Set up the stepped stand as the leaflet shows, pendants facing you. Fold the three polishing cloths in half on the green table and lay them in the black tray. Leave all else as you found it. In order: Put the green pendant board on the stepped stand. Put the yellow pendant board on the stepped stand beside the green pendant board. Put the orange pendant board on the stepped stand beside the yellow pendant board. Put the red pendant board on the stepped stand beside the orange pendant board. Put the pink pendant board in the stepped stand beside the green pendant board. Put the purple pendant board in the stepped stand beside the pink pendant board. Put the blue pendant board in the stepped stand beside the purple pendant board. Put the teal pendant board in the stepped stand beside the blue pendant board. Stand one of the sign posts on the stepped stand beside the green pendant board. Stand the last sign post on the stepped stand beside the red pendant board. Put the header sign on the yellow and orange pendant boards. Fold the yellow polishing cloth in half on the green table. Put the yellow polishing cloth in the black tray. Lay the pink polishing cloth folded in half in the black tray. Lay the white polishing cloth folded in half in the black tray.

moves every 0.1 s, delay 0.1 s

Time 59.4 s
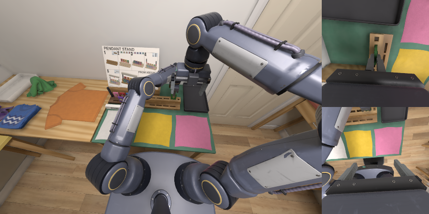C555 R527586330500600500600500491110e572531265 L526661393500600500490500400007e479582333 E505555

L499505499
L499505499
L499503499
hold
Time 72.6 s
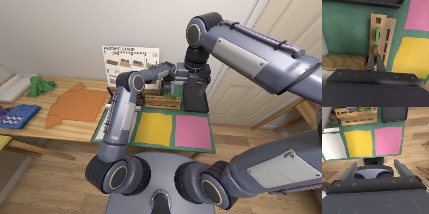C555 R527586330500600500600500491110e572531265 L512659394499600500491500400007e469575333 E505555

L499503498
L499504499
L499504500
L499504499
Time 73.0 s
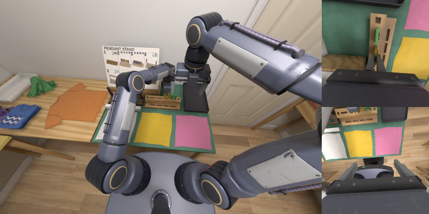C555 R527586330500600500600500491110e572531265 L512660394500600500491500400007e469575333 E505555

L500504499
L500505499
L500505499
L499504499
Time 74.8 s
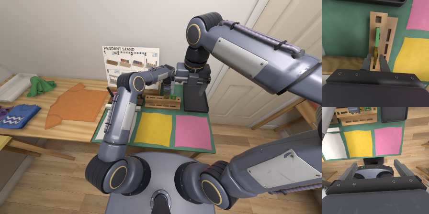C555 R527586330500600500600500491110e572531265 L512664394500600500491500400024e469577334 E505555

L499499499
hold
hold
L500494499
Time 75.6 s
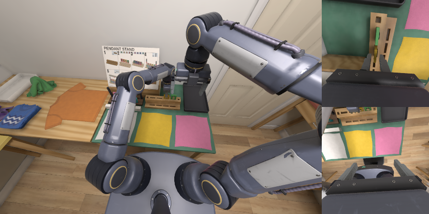C555 R527586330500600500600500491110e572531265 L511660394500600500491500400024e469575333 E505555

L472479499
L458488499
L451495499
L446499499
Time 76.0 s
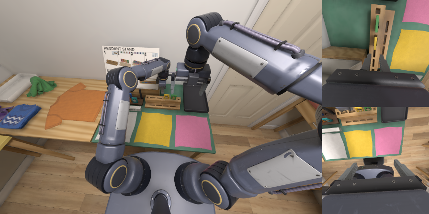C555 R527586330500600500600500491110e572531265 L504652394500600500491500400024e461568331 E505555

L446499500
L448499499
L448499499
L447500499
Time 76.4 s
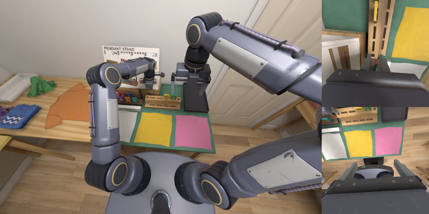C555 R527586330500600500600500491110e572531265 L479651394500600500491500400024e447564328 E505555

L447499500
L447499499
L447499499
L448500499
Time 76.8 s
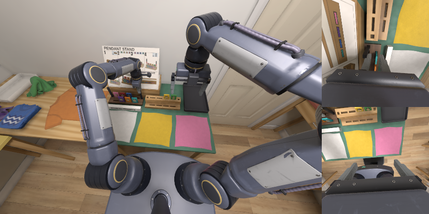C555 R527586330500600500600500491110e572531265 L460651394500600500491500400024e436562325 E505555

L449501499
L457506499
L465514499
L480523500
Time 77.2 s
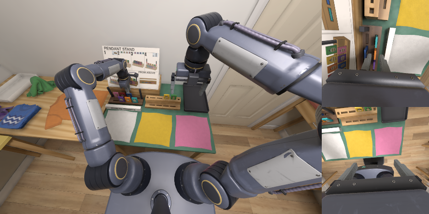C555 R528586330500600500600500491110e572531265 L436653394500600500491500400024e426563323 E505555

L491529500
L497528499
L499525498
L501519499
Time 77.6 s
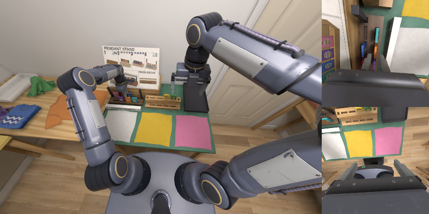C555 R528586330500600500600500491110e572531265 L430664395500600500491500400024e424568326 E505555

L501515499
L501511500
L501509499
L500505499
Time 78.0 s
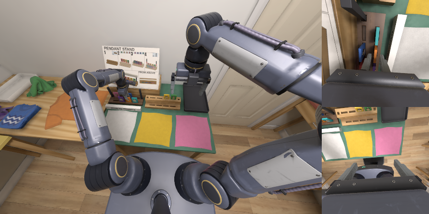C555 R527586330500600500600500491110e572531265 L430670395500600500491500400024e424572328 E505555

hold
hold
L501499499501500500493
hold
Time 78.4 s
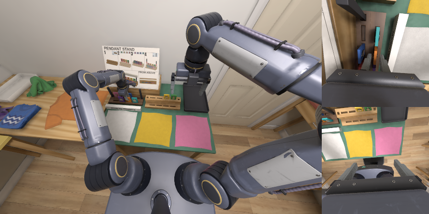C555 R527586330500600500600500491110e572531265 L430673395500600500491500400024e423572328 E505555

L500499499500500500500
hold
L501499499500500500493
hold
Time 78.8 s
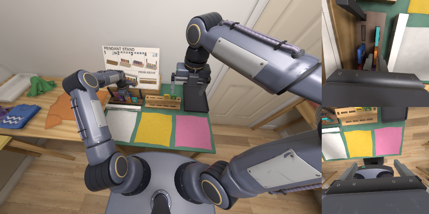C555 R527586330500600500600500491110e572531265 L430673395500600500491500400017e423572328 E505555

L501498499500500500497
hold
L500499499500500500497
hold
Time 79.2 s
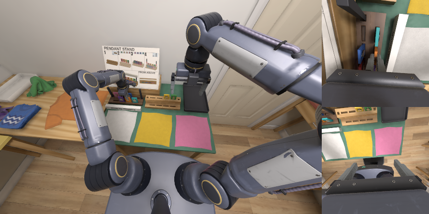C555 R527586330500600500600500491110e572531265 L431672395500600500491500400007e423572328 E505555

hold
hold
L500494499
L500489499
L501484499
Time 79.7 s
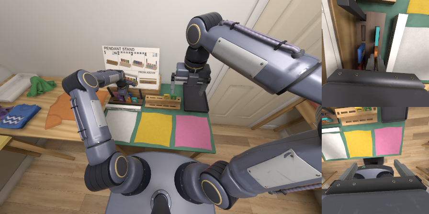C555 R527586330500600500600500491110e572531265 L430672394500600500491500400007e423572328 E505555

L501481499
L501476499
L501470500
L501464499
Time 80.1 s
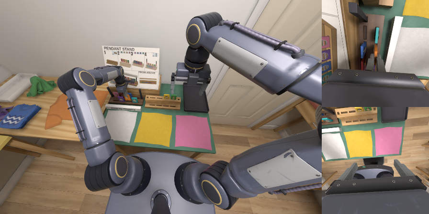C555 R528586330500600500600500491110e572531265 L431663395500600500491500400007e424568326 E505555

L504460499
L517464497
L533473496
L545485496
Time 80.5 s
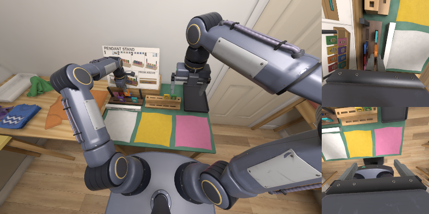C555 R528586330500600500600500491110e572531265 L435648394500600501491501400007e425562322 E505555

L551494496
L552500495
L552500496
L552500497
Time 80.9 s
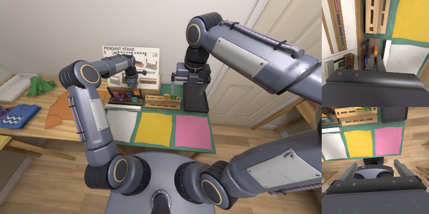C555 R527586330500600500600500491110e572531265 L453646393500600500491500400007e433559322 E505555

L553499499
L552499501
L550499504
L549499504
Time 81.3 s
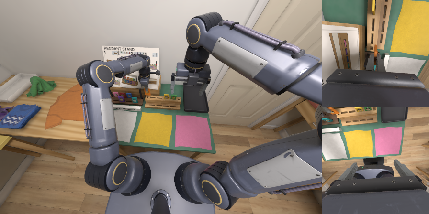C555 R527586330500600500600500491110e572531265 L477646393500600500491500400007e444560325 E505555

L544501504
L536506503
L527513502
L516518501
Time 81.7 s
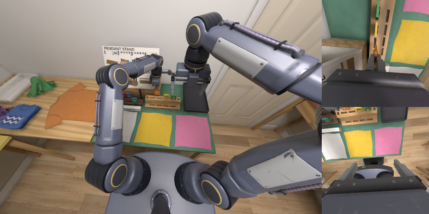C555 R527586330500600500600500491110e572531265 L494648395500600500491500400007e456565329 E505555

L508521501
L502517500
L500512499
L499506498
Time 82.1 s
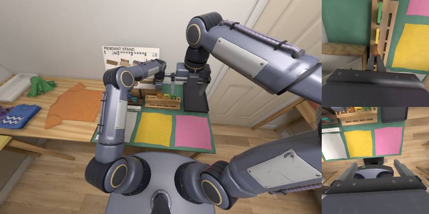C555 R527586330500600500600500491110e572531265 L498656395500600500491500400007e459570332 E505555

hold
hold
hold
L500500499
L500502499
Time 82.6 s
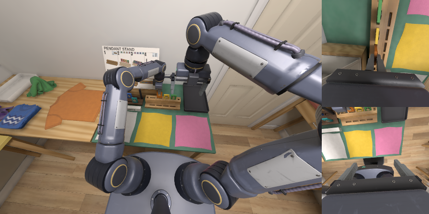C555 R527586330500600500600500491110e572531265 L497657395500600500491500400007e459570332 E505555

L499504498
L499504498
L499504499
L500505499
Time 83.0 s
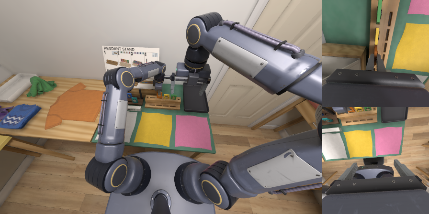C555 R527586330500600500600500491110e572531265 L497659395500600500491500400007e459571332 E505555

L500505499
L500505499
L500505499
L500506499
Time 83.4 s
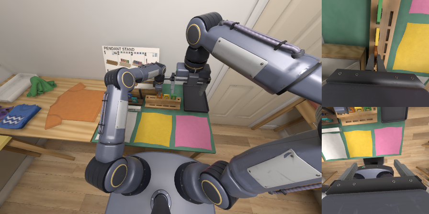C555 R527586330500600500600500491110e572531265 L497661395500600500491500400007e460572333 E505555

L500506499
L500505499
L500503499
hold
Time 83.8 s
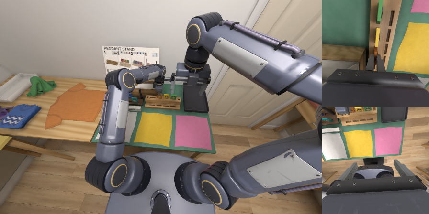C555 R527586330500600500600500491110e572531265 L497663395500600500491500400007e460573334 E505555

hold
L499500499500500500517
hold
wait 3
L500499499
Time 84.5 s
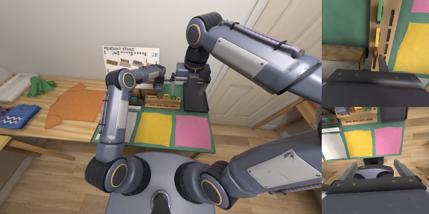C555 R527586330500600500600500491110e572531265 L497664395500600500491500400024e460573334 E505555

hold
hold
L500494499
L500488499
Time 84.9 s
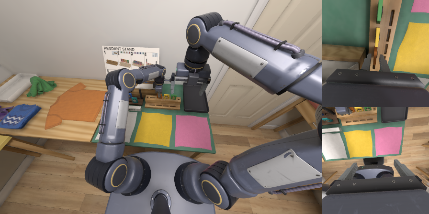C555 R527586330500600500600500491110e572531265 L497664395500600500491500400024e460573334 E505555

L499480499
L497476499
L485475501
L472479503501500500500
